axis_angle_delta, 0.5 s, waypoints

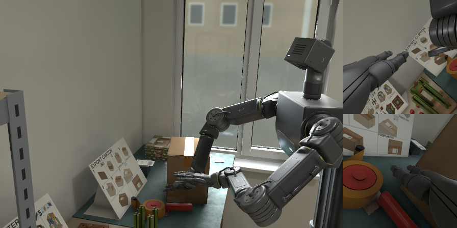R 535 -282 880, 24 2 -97, 34 -94 6, 40, tips 58 73 73, 29 122 80, 5 129 86, -19 121 82, -41 103 70. L 480 -55 1048, 55 -10 -83, -75 38 -54, 40, tips 57 -74 73, 29 -122 79, 5 -131 84, -19 -124 79, -42 -104 69. Base. Camera 592 1178 1714, -2 -96 -26, -100 2 2

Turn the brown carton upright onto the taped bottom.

right position: 0.1 0.6 1.4; rotation: 0.52 -0.26 -0.82 30.2; gripper: 3.1; thumb: -0.1 0.1 -0.1; index: -0.2 -0.9 0.9; middle: 0.0 -0.6 0.7; ring: 0.1 -0.6 0.7; little: 0.2 -0.7 0.8
left position: 0.6 1.2 0.6; rotation: -0.90 0.37 -0.23 6.9; gripper: 3.2; thumb: 0.0 0.0 0.0; index: -0.2 1.0 1.0; middle: 0.0 0.8 0.9; ring: 0.1 0.9 1.0; little: 0.2 0.8 0.9
base: 0.0 0.0 0.0
